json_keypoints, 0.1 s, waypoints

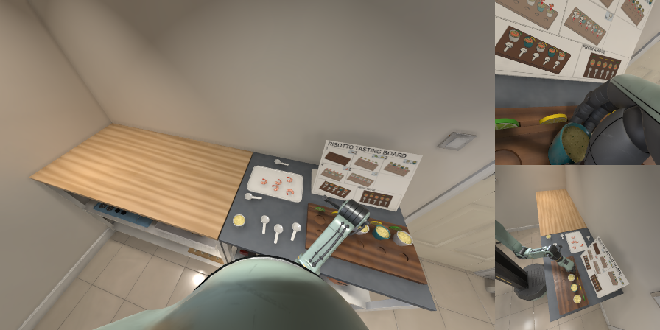R 537 -309 64, 0 1 -100, 72 -69 -1, 50, tips 19 21 149, 30 89 150, 8 90 150, -13 52 67. Base. Camera 107 21 787, 66 18 -73, 26 -96 0
{"arm": {"points": [537.4, -310.8, 183.7, 511.8, -285.3, 64.0, 562.6, -333.6, 63.3], "thumb": [19.4, 20.8, 148.7], "index": [30.4, 89.5, 150.2], "middle": [8.2, 90.4, 149.8], "ring": [-13.4, 51.5, 67.4]}, "base": [0.0, 0.0, 0.000]}

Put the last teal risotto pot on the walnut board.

{"arm": {"points": [535.2, -309.3, 180.1, 518.0, -292.5, 59.3, 558.6, -331.1, 61.1], "thumb": [19.6, 30.1, 147.6], "index": [29.9, 85.7, 149.4], "middle": [8.2, 85.7, 148.7], "ring": [-13.4, 50.7, 68.0]}, "base": [0.1, 0.0, 0.000]}
